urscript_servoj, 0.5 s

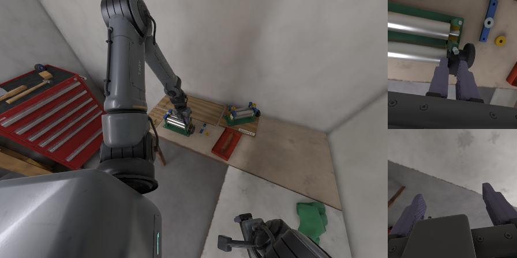R joints 135 0 -119 122 -43 25 -149, 319 24 243, 0 0 -100, 0 -100 0, 94. L joints -4 130 -67 117 -5 9 -20, 200 630 123, 16 5 -99, 83 -54 11, 17. Torso joints 644. Base. Head 82 52. Camera 171 74 754, 9 61 -79, 99 -14 0
servoj([2.3546, -0.0081, -2.0795, 2.1238, -0.7455, 0.4301, -2.6049]) # right
rq_move(0) # right
servoj([-0.0744, 2.2658, -1.1725, 2.0432, -0.0849, 0.1524, -0.3419]) # left
rq_move(209) # left
set_torso([0.644])
set_base([0.000, 0.000, 0.0000])
set_head([1.4257, 0.9115])

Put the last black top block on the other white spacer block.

servoj([-0.2020, 2.2352, -0.9810, 1.9503, -0.2775, 0.2866, -0.2912]) # left
rq_move(255) # left
set_base([0.000, 0.000, -0.0003])
set_head([1.4235, 0.9116])
